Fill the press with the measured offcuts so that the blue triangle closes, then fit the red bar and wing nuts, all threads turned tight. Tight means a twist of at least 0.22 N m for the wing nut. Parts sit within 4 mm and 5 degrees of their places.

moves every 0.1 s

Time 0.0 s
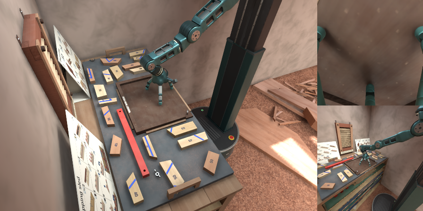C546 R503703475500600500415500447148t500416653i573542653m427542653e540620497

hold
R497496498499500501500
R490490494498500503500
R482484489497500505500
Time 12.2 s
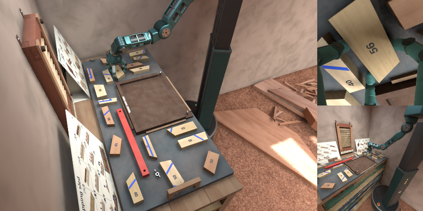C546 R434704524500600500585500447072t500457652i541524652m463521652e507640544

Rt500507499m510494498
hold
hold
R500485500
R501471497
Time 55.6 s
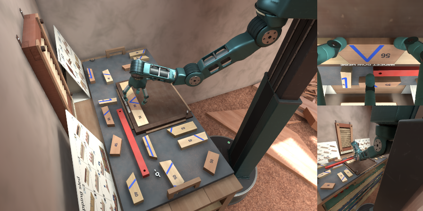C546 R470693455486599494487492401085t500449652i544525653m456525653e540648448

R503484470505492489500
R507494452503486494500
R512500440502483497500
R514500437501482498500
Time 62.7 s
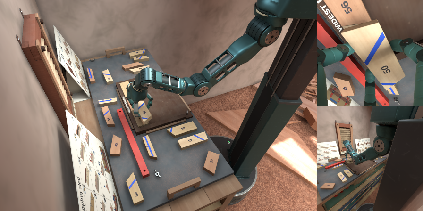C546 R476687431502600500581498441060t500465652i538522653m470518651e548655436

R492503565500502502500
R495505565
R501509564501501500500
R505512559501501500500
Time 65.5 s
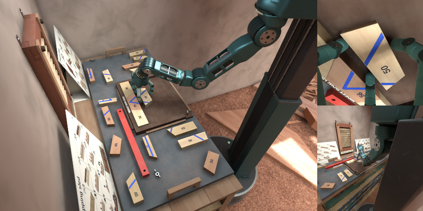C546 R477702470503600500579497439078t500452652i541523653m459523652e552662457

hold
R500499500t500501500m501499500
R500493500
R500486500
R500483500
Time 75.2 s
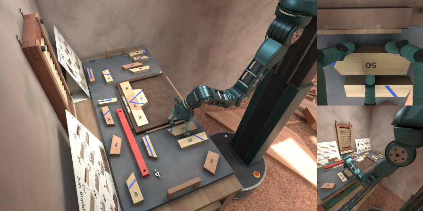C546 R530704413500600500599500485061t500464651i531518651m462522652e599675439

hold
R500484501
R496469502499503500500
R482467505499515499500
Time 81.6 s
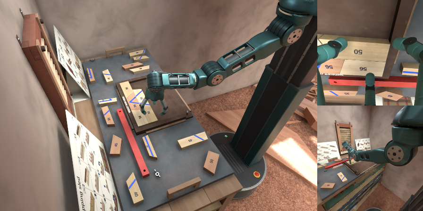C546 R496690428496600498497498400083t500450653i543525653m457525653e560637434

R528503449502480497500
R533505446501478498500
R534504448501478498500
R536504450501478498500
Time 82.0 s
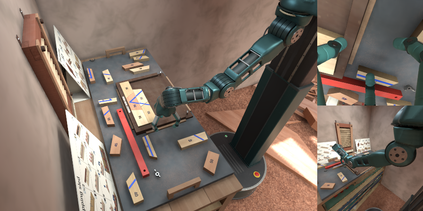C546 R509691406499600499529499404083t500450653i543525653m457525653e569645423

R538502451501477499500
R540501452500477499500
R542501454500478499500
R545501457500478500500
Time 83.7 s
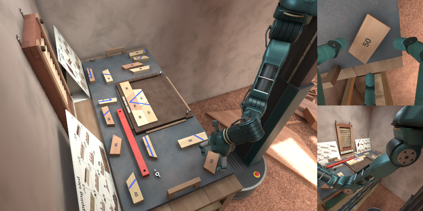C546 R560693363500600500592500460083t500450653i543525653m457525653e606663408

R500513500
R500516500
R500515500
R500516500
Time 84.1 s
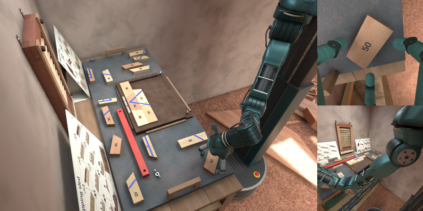C546 R560699362500600500592500460083t500450653i543525653m457525653e606664409

R500517500
R500514500
R500509500
R500504500
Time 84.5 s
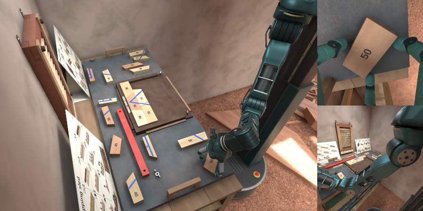C546 R560704362500600500592500460083t500450653i543525653m457525653e607666411

hold
hold
Rt500506500i495497500m505497500
Rt500511500i490494500m510494500
Rt500512500i490494500m510494500
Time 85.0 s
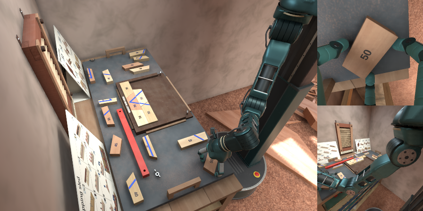C546 R560705362500600500592500460074t500455653i539523653m461523653e607666411

Rt500501500i498499500m502499500
Rt500504499i496498499m504497499
Rt500508498i491495498m509495497
Rt500511497i489493496m512493496
Ri490494497m510494497
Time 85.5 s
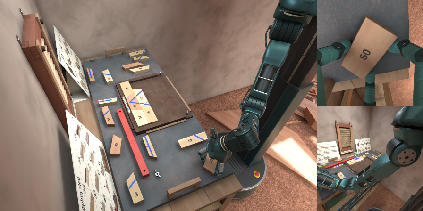C546 R560705362500600500592500460064t500457653i534520652m467519652e607666411

Rt500514497i491494498m509494498
Rt500513498i493495499
Ri493495499m507494499
R500500500i494494498m507494498
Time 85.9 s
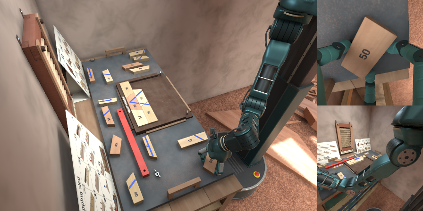C546 R560705362500600500592500460061t500457653i532518652m468518652e607666411

Ri494494498m507494498
R499492500i494493498m506493498
R499477500i494493498m506493498
R490466497495506501500t500514497i495493498m506493498
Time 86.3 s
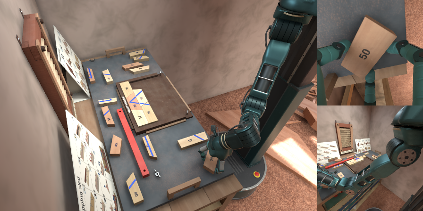C546 R560701362500600500592500460061t500457653i532518652m468518652e607665410

R474466493488516502500i495492498m506492498
R458470490482526502500i495492498m505492498
R447474491479532501500i495492498m505492498
R441477496478535500500i495492498m505491498
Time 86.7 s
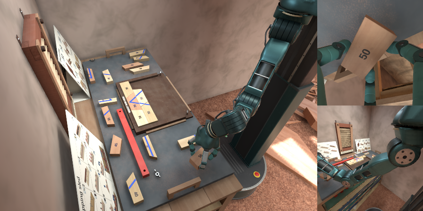C546 R545688359494597478574490433061t500457653i532518652m468518652e597658408

R439480503478537500500i496492498m505491498
R440484511478538500500i496492498m504491498
R441488519479539499500i496491498m504491498
R443493527481540498500i497491498m504491498
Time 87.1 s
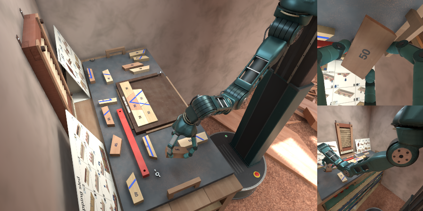C546 R516680364473585456523461411061t500457653i532518652m468518652e583651412

R446497534483541498500i497491498m504491498
R450499540484541497500i497491498m503491498
R454500544484541497500i497491498m503491498
R459501548485541497500i497491498m503491498
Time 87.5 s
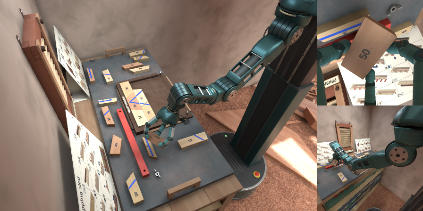C546 R495680381450577460470441425061t500457653i532518651m468518652e573648421

R463503552486541496500i497491499m503491498
R468504555487541496500i497491499m503491498
R472503557488541496500i497491499m503491499
R477502558488541496500i497491498m503491498
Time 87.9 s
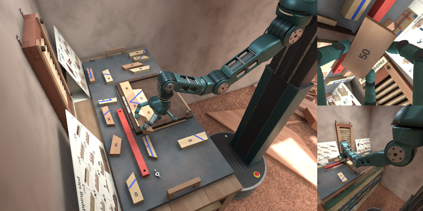C546 R482681405436574480433433467061t500457653i532518652m468518652e567647431

R481501560488541497500i497491498m503491498
R485501562488541497500i497491498m504491498
R489500563489542497500i497491499m503491499
R493499563489543496500i497491499m503491499
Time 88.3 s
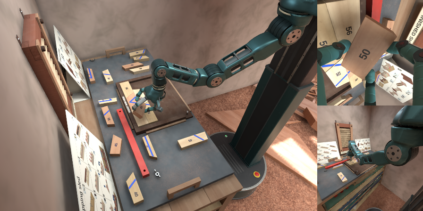C546 R476682432435576507427436523061t500457653i532518652m468518652e563646442

R497498563488543497500i497491499m503491499
R501498563487543498500i497491498m504491498
R506499562487544498500i497491498m504491498
R510499560487544497500i497491498m504491498
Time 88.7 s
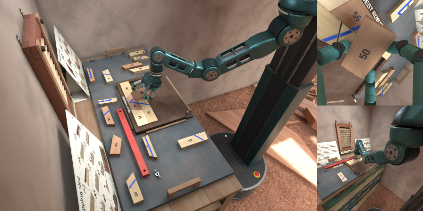C546 R478681459450582529456447573061t500457653i532518652m468518652e562647454

R512500557487544498500i497491498m503491498
R515501554486544499500i497491498m503491498
R517502550486543499500i497491498m503491498
R519502547485543499500i497491499m503491499
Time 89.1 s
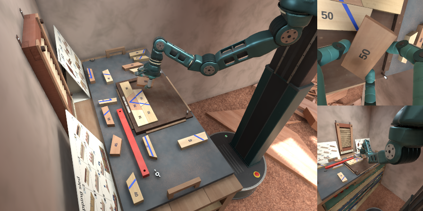C546 R485682479470588536503463593061t500457653i532518652m468518652e563648466

R520503544484543500500i497491499m503491499
R520503540483543501500i497491499m503491499
R519501537482542502500i497491498m504491498
R518500534482541502500i497491498m504491498
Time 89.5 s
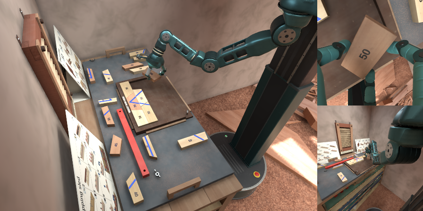C546 R495683498490597523565489575061t500457653i532518652m468518652e568651477

R516498531482539503500i497491498m504491498
R512497524484533504500i497491498m504491498
R509498517487524503500i497491498m503491498
R505498510492514501500i497491498m503491498
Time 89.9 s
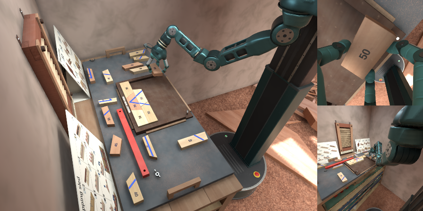C546 R500682507492600504590505542061t500457653i532518652m468518652e574654485

R502499504497506500500i497491499m503491499
Ri497491499m503491499
Ri497491499m503491499
R500500499500500500500i497491498m504491498
Ri497491498m504491498
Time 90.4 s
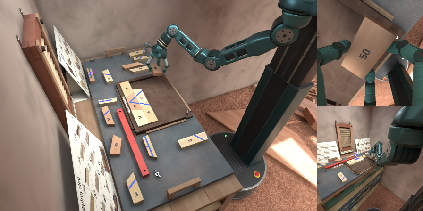C546 R500682507492600503592506539061t500457653i532518652m468518652e574654486

Ri497491498m504491498
Ri497491498m504491498 B504500500
Ri497491499m503491498 B516500499
Ri497491499m503491498 B532500498
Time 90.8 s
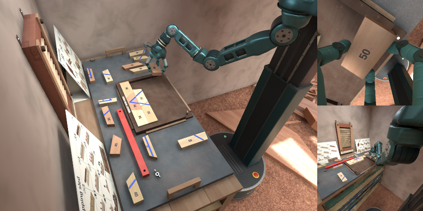C546 R497682506492600503592507539061t500457653i532518652m468518652e572654485

Ri497491498m503491498 B546500497
Ri497491498m503491498 B553500496
Ri497491498m503491498 B555500496
Ri497491498m503491498 B549500497
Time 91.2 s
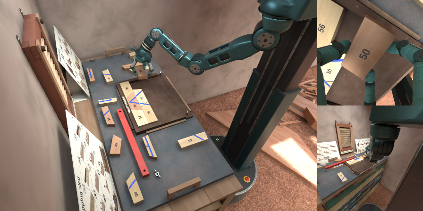C546 R478683499493600503592506539061t500457653i532518652m468518652e553654477

Ri497491499m503491499 B537500498
Ri497491499m503491499 B521500498
Ri497491499m503491499
Ri497491498m504491498
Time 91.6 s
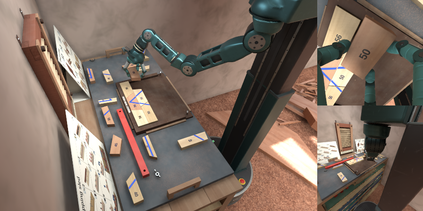C546 R469683496493600504592505538061t500457653i532518652m468518652e543654474

Ri497491498m504491498
Ri497491498m504491498
Ri497491498m503491498
Ri497491498m503491498
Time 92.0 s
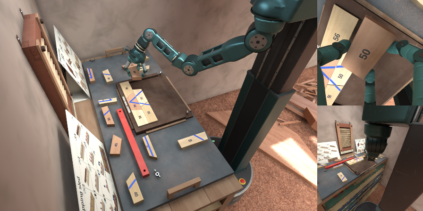C546 R469682496492600503592506538061t500457653i532518652m468518652e544654474

R500500500i497491498m503491498
Ri497491499m503491499
Ri497491499m503491499
Ri497491499m503491499
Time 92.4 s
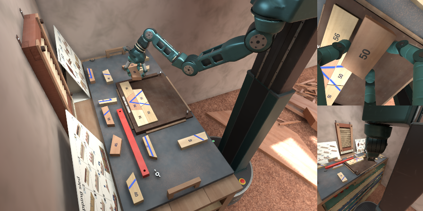C546 R470682496492600503592506538061t500457653i532518652m468518652e544654474

R500502499i497491498m504491498
R504510496499500498500i497491498m504491498
R510518494498500496500i497491498m504491498
R513523492497500496500i497491498m503491498
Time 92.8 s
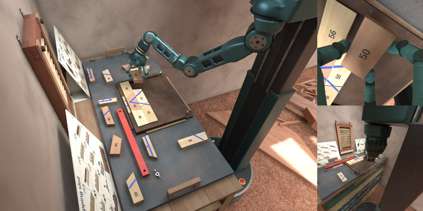C546 R472688495496600501592503538061t500457653i532518652m468518652e545656473

R512523492497501496500i497491498m503491498
R507517495i497491498m503491498
R502510498i497491498m503491498
R500510500i497491499m503491499
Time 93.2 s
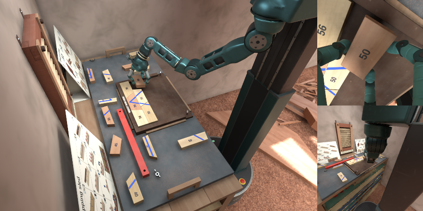C546 R475694493499600499593502537061t500457653i532518652m468518652e547659472

R500513500i497491499m503491499
R500514500i497491499m503491499
R500513500i497491498m504491498
R500510500i497491498m504491498
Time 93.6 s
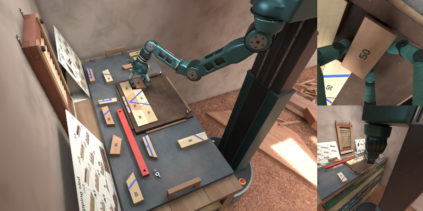C546 R475700493499600499593502537061t500457653i532518652m468518652e549660471

R500507500i497491498m504491498
R500504500i497491498m503491498
R500503500t500511498i497495499m503494499
Rt500504500i499498500m501498500
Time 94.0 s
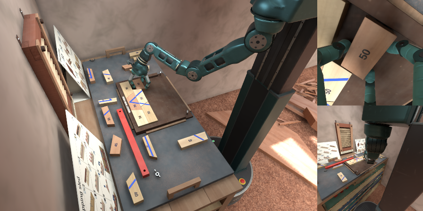C546 R474702493499600499593502537061t500457653i532518652m468518652e549660471

Rt500499500i501500500m499500500
Rt500499500i501501500m499501500
Rt500498500i502501500m498501500
Rt500498500i503501500m498501500
Rt500495500i507504500m493504500
Ri507504500m492504500
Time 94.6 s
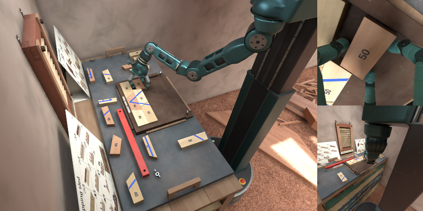C546 R474702493499600499593502537067t500453653i534520652m466520652e549661471

Rt500499499
Rt500502499
R500499500499500501500t500503500i501501501
R501498500497499506500
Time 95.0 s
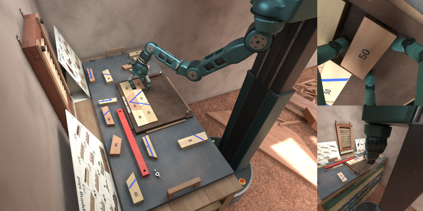C546 R474702493498600499593502537078t500452652i541523652m459524652e549661471

R502497501495499512500
R503496501494500515500
R503496501494500514500
R502497500496500510500
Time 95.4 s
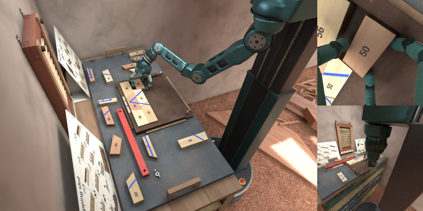C546 R475700493479598492590522537078t500453653i541524653m459524652e557666471

R499499500498500506500
R495500498
R491500497
R489499496
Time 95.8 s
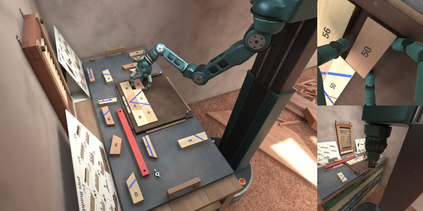C546 R473700492474596490589528536078t500453653i541524653m459524652e558667471

R488500495
R488500495
R490500496
R494500498
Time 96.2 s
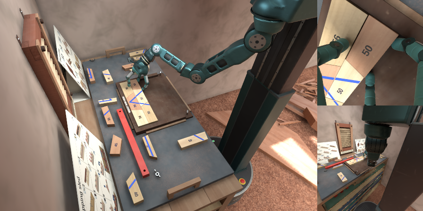C546 R468700490475596490589527537078t500453653i541524653m459524652e555665471

R496500499
hold
hold
R501498500i499500500
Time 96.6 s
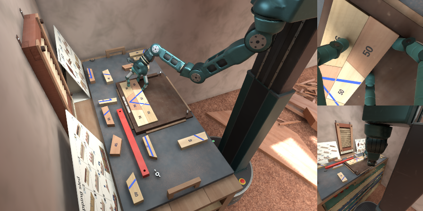C546 R468700490475596490589527536079t500453653i541524653m458524652e554664471

R504495502500500500500i499500499m501499501
R504488503501500496500
R503481501503500492500
R497474492505498488500
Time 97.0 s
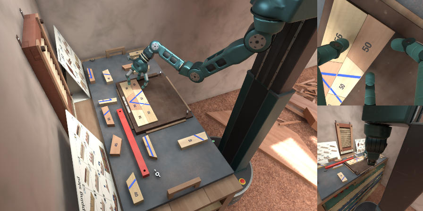C546 R469695491480598492590522537078t500453653i541523652m459524653e552663472

R491474481506496485500i500500501
R482481463505492489500
R476491446502489494500
R476496438500487497500
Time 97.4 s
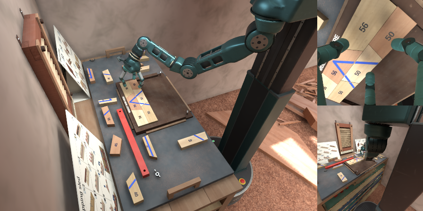C546 R463688477496600497588505547078t500453653i541524653m459523653e540653466

R478494436500487499500
R481494435500487500500
R483494435500487500500
R486493435499488500500
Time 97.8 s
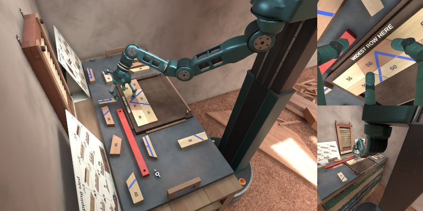C546 R454685450498600496578504563077t500453653i541523653m459523653e532647454

R488492433499488501500
R491492434500489502500
R493491434500489502500
R495490434500489503500
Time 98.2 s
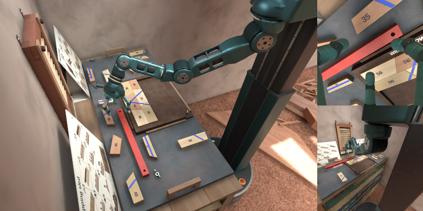C546 R449682422497600496566505575077t500453653i541523653m459523653e527640441

R497490433500489503500
R500491436499490503500
R502490439499491504500
R503491453499493504500
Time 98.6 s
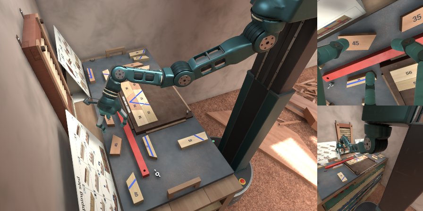C546 R448678395494600495554507584077t500453653i541523653m459523653e525633427

R502493468499495503500
R501497485
R500499495
R500500501500500500500
